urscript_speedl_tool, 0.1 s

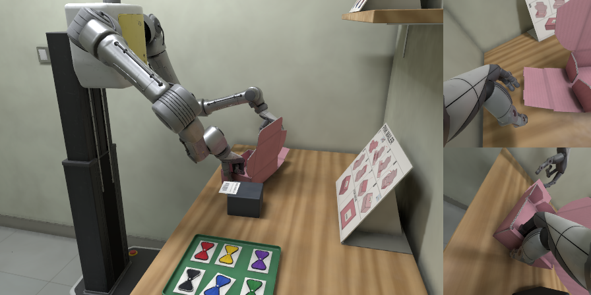R 48 610 1240, 17 97 -19, 59 5 81, 5, tips 16 36 135, 25 57 133, 6 58 133, -11 46 57. L 221 547 1548, -15 97 -19, -97 -10 23, 69, tips 12 -9 134, 25 -94 135, 7 -94 135, -11 -44 71. Base. Camera 1430, 0 35 94, 100 1 0

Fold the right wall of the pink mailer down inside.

speedl(in_tool([0.000, 0.000, 0.000, 0.00, 0.00, 0.00]), a=5) # right
rq_move(255) # right
set_thumb([0.000, 0.000, 0.000]) # right
set_index([0.000, 0.000, 0.000]) # right
set_middle([0.000, 0.000, 0.000]) # right
set_ring([0.000, 0.000, 0.000]) # right
speedl(in_tool([-0.004, -0.001, 0.001, 0.00, 0.00, 0.00]), a=5) # left
rq_move(98) # left
set_thumb([0.003, -0.011, 0.001]) # left
set_index([0.000, 0.009, 0.000]) # left
set_middle([0.000, 0.000, 0.000]) # left
set_ring([0.000, 0.000, 0.000]) # left
set_base([0.000, 0.000, 0.00])
